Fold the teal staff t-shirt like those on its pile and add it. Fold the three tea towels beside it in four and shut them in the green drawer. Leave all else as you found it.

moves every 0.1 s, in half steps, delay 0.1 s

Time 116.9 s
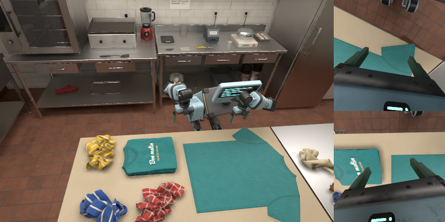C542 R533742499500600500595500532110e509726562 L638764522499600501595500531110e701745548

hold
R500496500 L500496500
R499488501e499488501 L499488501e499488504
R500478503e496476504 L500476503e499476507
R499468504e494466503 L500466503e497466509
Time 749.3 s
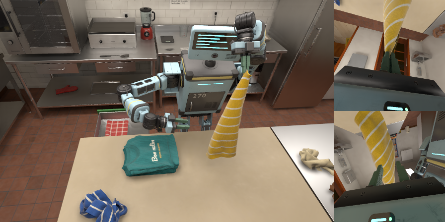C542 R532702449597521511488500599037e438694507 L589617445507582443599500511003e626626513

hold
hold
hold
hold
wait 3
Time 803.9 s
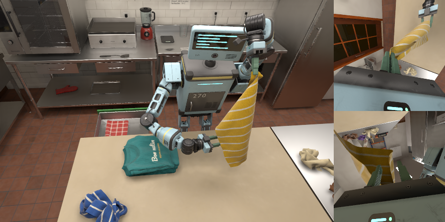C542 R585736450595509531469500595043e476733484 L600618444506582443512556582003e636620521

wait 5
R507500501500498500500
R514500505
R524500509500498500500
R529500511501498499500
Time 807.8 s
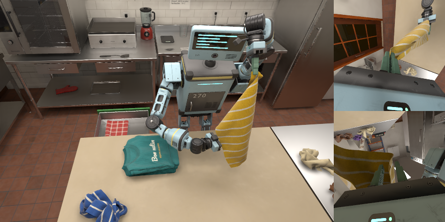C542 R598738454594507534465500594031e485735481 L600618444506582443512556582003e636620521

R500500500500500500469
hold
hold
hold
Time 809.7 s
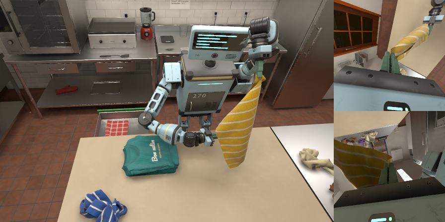C542 R588738462595514528471500596002e471732486 L606622445506585447490553584003e645621522

R457500522497508509500e447466521 L533522506505474515500
R458500512497508509500 L531524505506472517500
R462500505497508511500 L531524502506472517500
R463496498496506513500 L531524502505474515500e534512496
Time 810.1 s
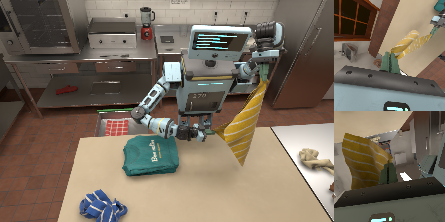C542 R578738467595522522478500598002e459725491 L614628447506587452467547581003e652621523

R466494492496504513500 L530524503503474514500e535512498
R466490490498504514500 L530524503505472513500
R463482490499504516500 L530522503505470513500
R462478488499502516500 L530524503505472513500
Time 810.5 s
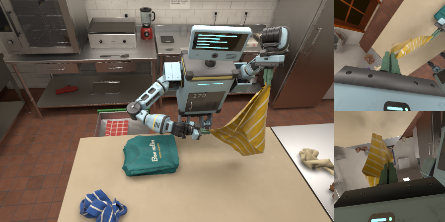C542 R570736466593532517482500598002e452718494 L621633447506589456445540574003e659623523

R463472487496502516500 L531524502505472513500
R464466488496504516500 L531526502505472513500
R464464488498504514500 L528524502505472513500
R464462488499504516500 L527524501505472513500
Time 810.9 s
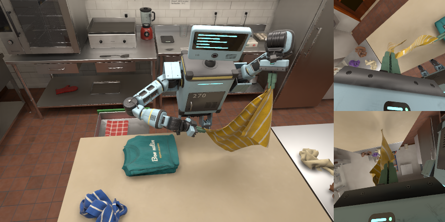C542 R562730464589544514484500599002e448710496 L627639448506592460427531561003e665625523

R464460488498504517500 L527524501505472513500
R467460488496502516500 L527524501505472513500e527518495
R469460489498502514500 L527524501505470513500e527520492
R471462489499504516500 L527524501505470513500e523514499
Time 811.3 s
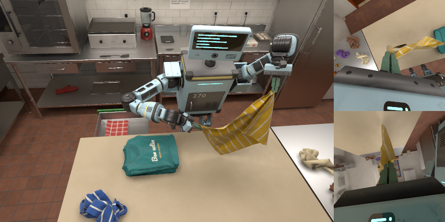C542 R553720461583555511486500599002e445701497 L634645448505594466411520541003e672629523

R474464492496504516500 L524524501503472511500
R477466492496502516500 L523524502503472511500
R481468491498502514500e504470493 L523524502503472511500
R486470489499502513500 L523524499504470510500
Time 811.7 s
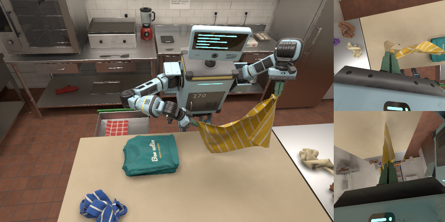C542 R548713459577564508489501599002e445697497 L639650448504595469403512523003e675630523

R486468486499500513500 L523526499503470508500
R485466483498500514500 L521524501503470508500
R487468482498500514500 L521524501504470507500e518518492
R491468480498500514500 L521526501504470507500
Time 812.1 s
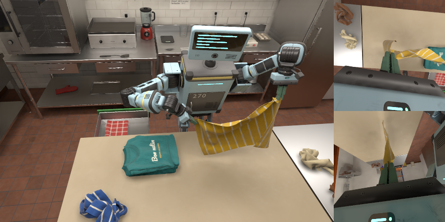C542 R544706457570571508489500599002e447691494 L644655448504596472400504501003e678632524

R494468478499502516500 L521528501503470508500
R492468476500502514500 L520526502503470508500
R494470475499500513500 L518524501503470508500
R495472476498500514500 L517524500503470508500
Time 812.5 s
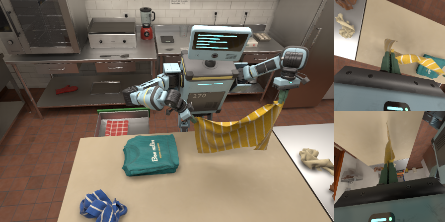C542 R542699452561579507489500599002e452685489 L648661448504597476403499478003e682636523

R495474476498500514500 L517524500506470508500
R497476477498500514500 L517524500506470508500
R497478477498502514500 L514524500503470508500e517520494
R497482480499502513500 L513522501502470507500
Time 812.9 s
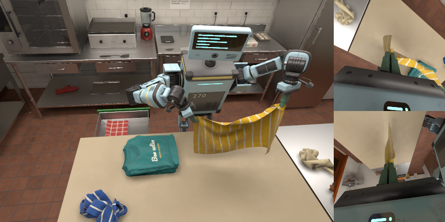C542 R541693447553585506488500599002e458680485 L652667448503598481411494455003e685638523

R495486482497500511500 L513520501504470507500
R497486483497500511500 L511518500503470506500
R495488485497502511500 L511520500503468506500
R497488486497502511500 L511520500503470506500
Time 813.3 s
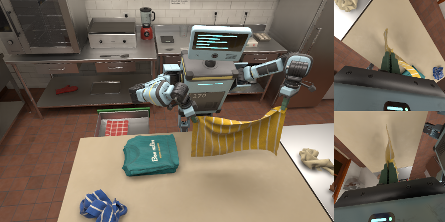C542 R540689442545589505489500599002e463676482 L655671448502599484424491436003e687641523

R497488486497500511500 L511518500504470504500
R498490484500500511500 L511518500504468504500
R498490484500500511500 L510518498502468504500
R497492486497500511500 L508518497502470504500e510516493
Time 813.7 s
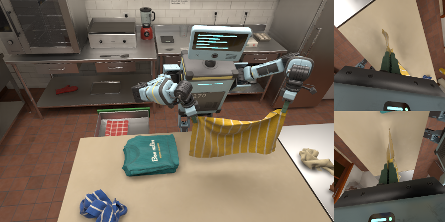C542 R539687439537593504489500599002e468672480 L657676448502599487442491419003e688642522

R498494487497500511500 L507516498504470504500
R498496487497500511500 L507516498504470504500
R500496489499500510500 L506514500502470504500
R498498490499502507500 L504512501502476504500
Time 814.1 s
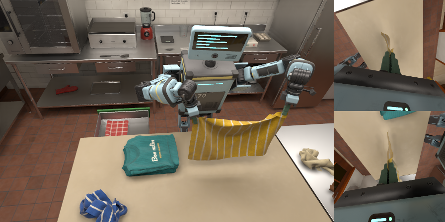C542 R539685436528596503489500599002e472669478 L659679448502599490463491408003e689644521

R501498493497502506500e508488500 L503508500503484503500
Re504490501 L501504499501490501500
R500500500501500501500
hold
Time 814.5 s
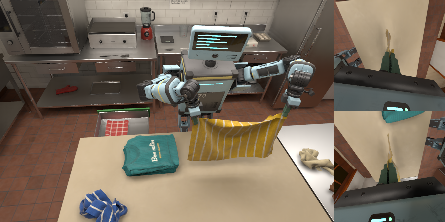C542 R539685435524597502489501599002e475667478 L660681448501600492476492403003e690644521

hold
hold
hold
hold
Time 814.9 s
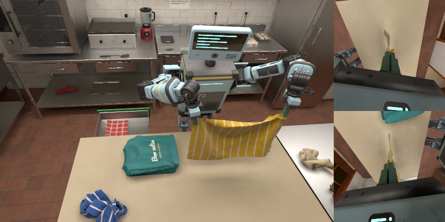C542 R539685435524597503489500599002e475667477 L660681448501600491477492403003e690644521

hold
hold
hold
hold
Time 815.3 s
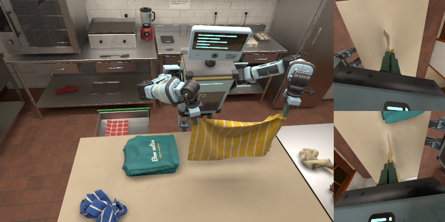C542 R539685435524597503489500599002e475667477 L660681448501600491476492403003e690644521

hold
hold
hold
hold
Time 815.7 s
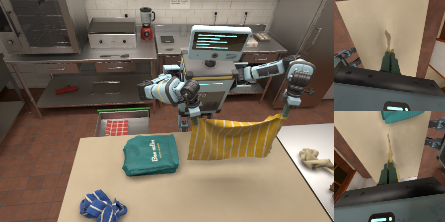C542 R539685435524597503489500599002e475667477 L660681448501600491476492403003e690644521

hold
hold
hold
hold
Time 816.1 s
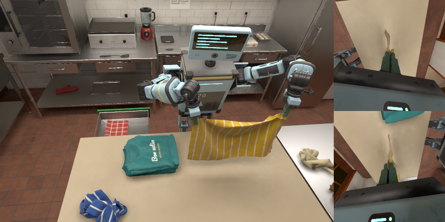C542 R539685435524597503489500599002e475667477 L660681448501600491476492403003e690644521

hold
hold
hold
hold
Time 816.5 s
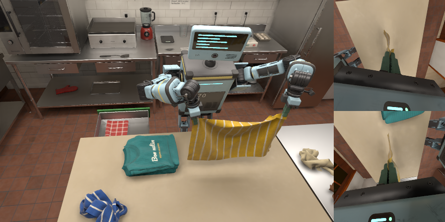C542 R539685435524597503489500599002e475667477 L660681448501600491476492403003e690644521

L503500500
R499500499 L507500501500498500500
L510500501500496500500
R497500500 L511500503500494500500
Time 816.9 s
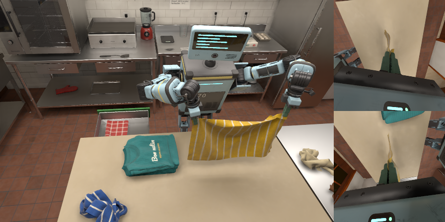C542 R539685434524597503489500599002e475667477 L660681448501600491477492403003e690644521

L511500503
R497498500 L510500501500496500500
L511500500500494500500
R499500499 L513502501
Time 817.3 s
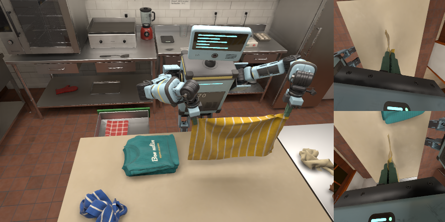C542 R538685434524597503489500599002e475667478 L663681448501600491480492402003e691645522

R497500500 L511502503500496500500
R497500500 L510500501499494501500
L510500501
R497500500 L513500501500496500500
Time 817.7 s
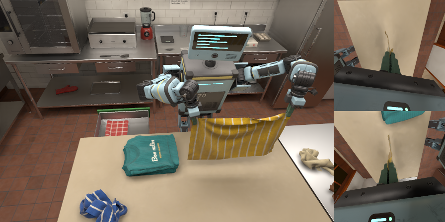C542 R538685434524597503489500599002e474667478 L665682448501600491484491402003e692645523

L513500501501496501500
L511500500501494501500
R499500499 L510502501
L510502501500496500500
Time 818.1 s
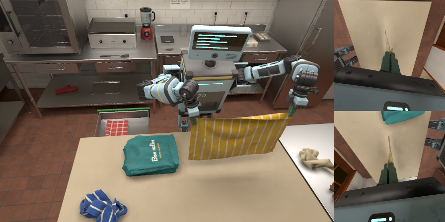C542 R538685434524597503489500599002e474667478 L668682448500600492488492401003e693646524

R497500500 L507500501
R500500500 L500500500500500500500
L497500500
hold
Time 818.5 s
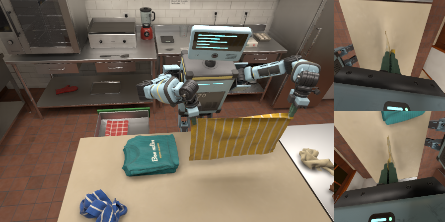C542 R537685434524597503489500599002e474667478 L669682449500600492489492401003e693646524

hold
hold
hold
hold
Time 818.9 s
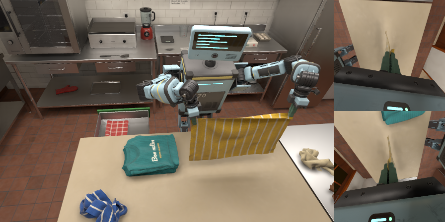C542 R537685434524597503489500599002e474667478 L669682449500600492489492401003e693646524

hold
hold
hold
hold
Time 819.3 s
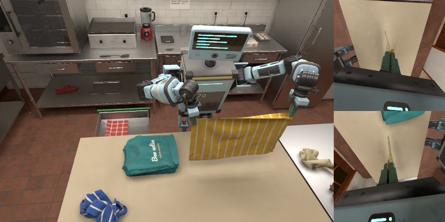C542 R537685434524597503489500599002e474667478 L669682449500600492489492401003e693646524

R501502493499500499500 L501508493
R504506484497500500500 L501518484499498499500
R506516476494500500500 L501532473
R506522470493500502500 L502540466500496500500
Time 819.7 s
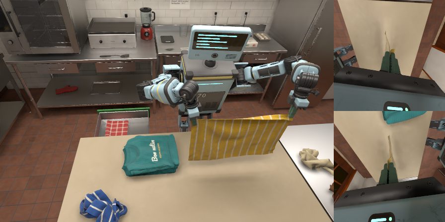C542 R538686433524597502489501599002e475667477 L669684447501600491489491401003e693647523

R506528470492500503500 L502546469
R504532473492500503500 L502546472500496500500
R504536479493500502500 L502548477
R502540480 L501550482500498500500
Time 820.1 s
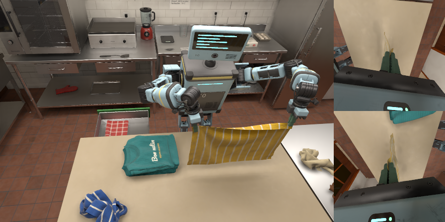C542 R539692426522597496489506599002e476670476 L669694440501600492492492401003e692650518

R502546483 L502552486
R501550487 L503552489503500500500
R500552497503500500500e493518499 L500550497504500501500
R499550510506500500500 L499548507504500501500
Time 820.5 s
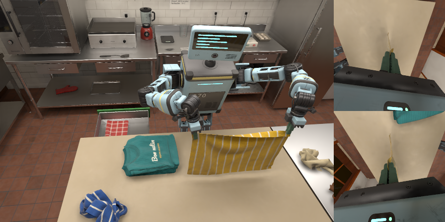C542 R539702423522597495489508599002e476675474 L670705437501600493493493401003e692655514

R498542526507500501500 L498542526506500500500
R495538540507502501500 L497538541508498500500
R494534544508500500500 L495534545507500501500
R494534544 L495534543507500501500e526522519
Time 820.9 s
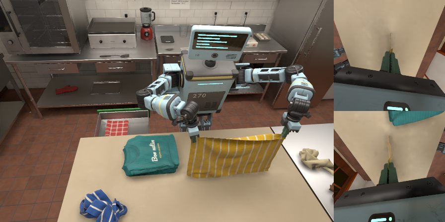C542 R539712428521598499489503599002e472679476 L669715442501600498493498400003e695658516

R495538543506500500500 L497536541e526524519
R494538541 L497540541504500501500
R495534540504500501500 L495536540504500501500
R495540540 L495538540
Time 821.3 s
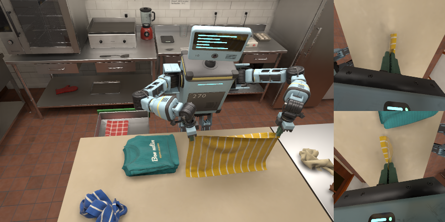C542 R538720437521598503489499599002e466684478 L668723451500600501493501400003e701662520

R494540538504500501500e478512515 L495538540504500501500
R494538538504500498500e478510515 L495538540504500501500
R495536540504500498500 L497540538503500500500e519526518
R495542540 L495542540503500500500e520534516
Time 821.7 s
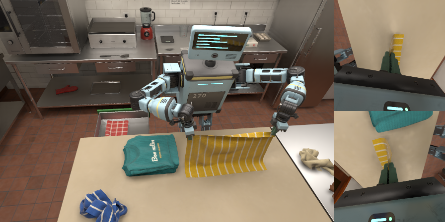C542 R537728446521598506489496599002e461687481 L667731460500600504493504400003e705666524

R495536537 L497536538503500500500e517530517
R494540538503500500500 L497540538e516524518
R495538537 L497538538e515518522
R495542540 L497540538503500500500
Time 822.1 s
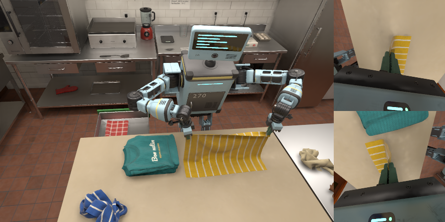C542 R536737455521598507489495599002e457691484 L666740469500600506493506400003e709672528

R497538538501500501500 L495538537
R495542537 L495544540e515538517
R494538536503500500500 L497540538501500501500e515538519
R495540537 L497540538e510526518
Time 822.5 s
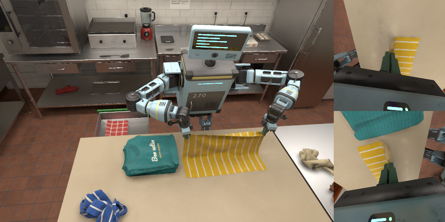C542 R535746463520598509489493599002e454694487 L665749477500600507493507400003e712678533

R495538537 L495538537
R495540537503500500500 L497540535503500500500
R497532530 L498534528e507524513
R498522520 L498522520e506522511
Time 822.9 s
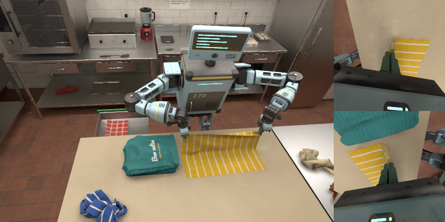C542 R534755472520597510489492599002e451698490 L665758486500600508493508401003e714683537

R500512511 L499510510
L500502503
L500500500
hold
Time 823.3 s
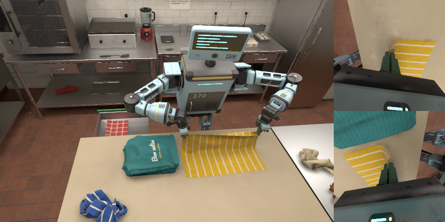C542 R534758474520597511489492599002e450700491 L664761488500600509493509401003e715686538

hold
hold
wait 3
R500502492 L501502490
R499506480503500500500 L501504482
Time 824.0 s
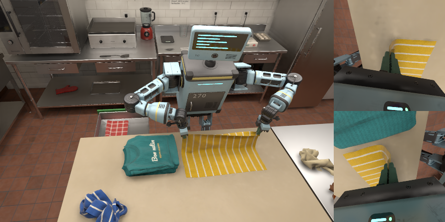C542 R534758474520597511489492599002e450700491 L664761488500600509493509401003e715686538

R502510469506500500500 L502508472497500500500
R503512462507502501500 L503512465
R505514460507502501500 L503514462497500500500
R505516460507500501500 L503514462497500500500
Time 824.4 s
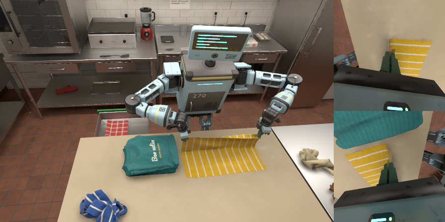C542 R534760468520597514489488599002e453701488 L665763483500600507493507401003e714686534

R505518460507500501500 L505516466497500500500
R505520460506500503500 L503518467
R505522463507500501500 L503522467497500500500
R503524465509500503500e528504479 L503522467496500499500
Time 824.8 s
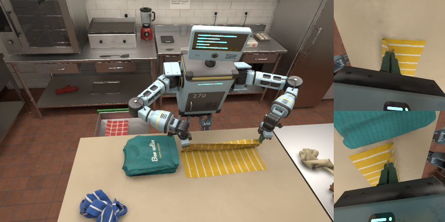C542 R535764459519596519489482598002e458703484 L666767475499600506493506400003e711686528

R505526466509500503500 L503524470496500499500
R505526466509500503500 L505526472496500499500e490502479
R505530469509500503500 L505528472494500500500e488502478
R505532472509500503500 L504528473e490508482
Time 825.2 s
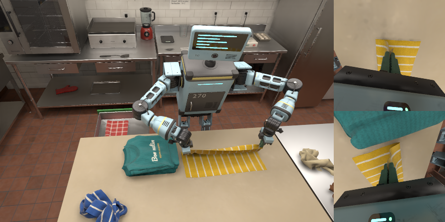C542 R536770451517595526489475596002e465705479 L666772468500600503493503400003e709688523

R504532473509500503500 L504530476497500500500
R503530470507500501500 L504528476
R505536474509500503500 L502532477
R504536476506500503500 L502532477
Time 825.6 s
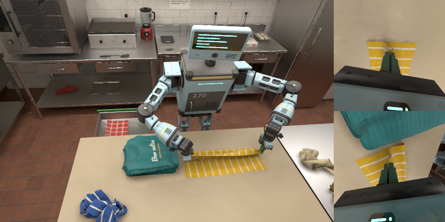C542 R537777445516593532490469594002e472709476 L667779462500600501493501400003e707690519

R504536476506500503500 L504532479
R504538479506500503500 L504534482
R504538482506500503500 L502536483
R502540483506500503500 L502536486
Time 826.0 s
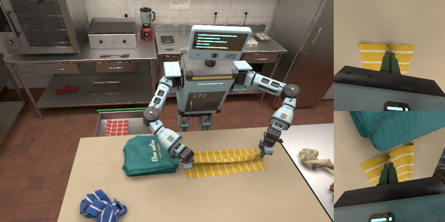C542 R538785440514592537490464593002e481713473 L668786458500600501493501400003e704694514

R501532487506500503500 L501530490
R501522493504500501500 L501520493
R500512497 L500510497
hold
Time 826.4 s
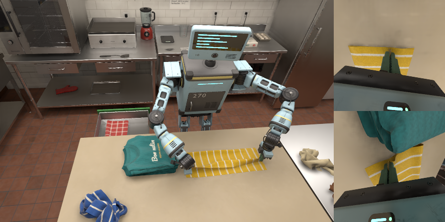C542 R538792437513590541491460591002e488718472 L668792455500600500493500400003e701697511

L500510503500500500500
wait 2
R501498499
R503498497
R503498497
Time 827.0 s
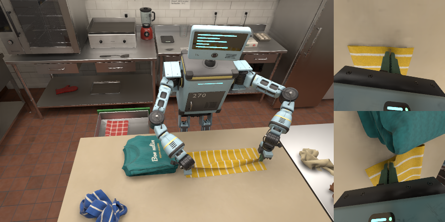C542 R538793437513590541491460591002e488718472 L668792455500600500493500400003e701697511

R501498496
hold
hold
hold
R503500494500498500510
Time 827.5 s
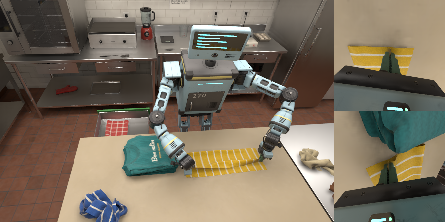C542 R538792436513590541491460591002e489718472 L668792455500600500493500400003e701697511

R504500490497498500520
R507500484493500499500
R508500477490500499500
R508500474487498502500
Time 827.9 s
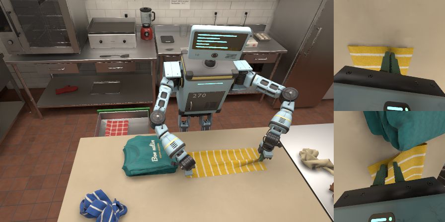C542 R539792434513591539490462592022e490718472 L668792455500600500493500400003e701697511

R505500474486498503500
R505498474484500502500
R505498474486500500503e497486494
R504496476487498502500 Le498498496
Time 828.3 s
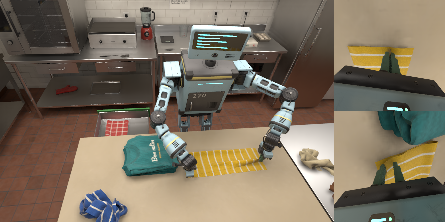C542 R540792429512595529489472595022e490717471 L668792455500600500493500400003e701697511

R505492477487498502500
R507488479487500502500
R504488482490500502500 L502508504
R502482486489500503500
